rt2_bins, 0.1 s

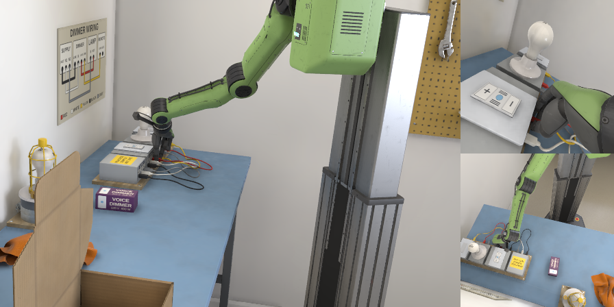R 341 -594 46, 9 -4 -100, -47 -88 -1, 6, tips 13 34 124, 25 54 126, 7 55 125, -10 43 56. Base. Camera 769 1364 701, -32 -90 -30, -95 31 9

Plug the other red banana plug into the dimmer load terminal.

0 128 128 128 128 128 128 255 128 128 128 128 128 128 128 128 128 128 128 128 128 128 128
